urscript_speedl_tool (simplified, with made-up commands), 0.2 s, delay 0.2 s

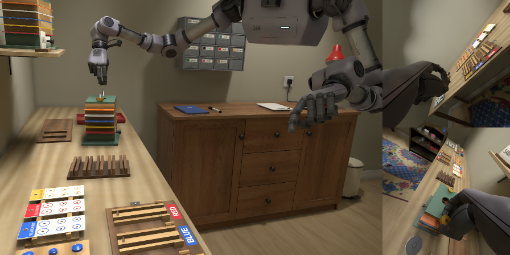R -372 161 1325, 5 99 15, 9 15 -99, 20, tips 15 29 124, 22 64 125, 5 66 125, -12 43 56, -28 40 51. L 284 176 646, -10 85 -51, 83 36 44, 0, tips 32 -78 94, 26 -110 121, 5 -40 64, -11 -38 59, -27 -36 54. Base. Camera 396, 1 26 97, 100 -5 0

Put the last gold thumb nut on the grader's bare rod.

right: speedl(in_tool([-0.006, 0.062, 0.008, -0.27, -0.15, -0.46]), a=5)
right: rq_move(240)
right: set_thumb([0.000, -0.005, 0.005])
right: set_index([0.000, 0.000, 0.000])
right: set_middle([0.000, 0.000, 0.000])
right: set_ring([0.000, 0.000, 0.000])
right: set_little([0.000, 0.000, 0.000])
left: speedl(in_tool([0.000, 0.000, 0.000, 0.00, 0.00, 0.00]), a=5)
left: rq_move(255)
left: set_thumb([0.000, 0.000, 0.000])
left: set_index([0.000, 0.000, 0.000])
left: set_middle([0.000, 0.000, 0.000])
left: set_ring([0.000, 0.000, 0.000])
left: set_little([0.000, 0.000, 0.000])
set_base([0.000, 0.000, 0.00])
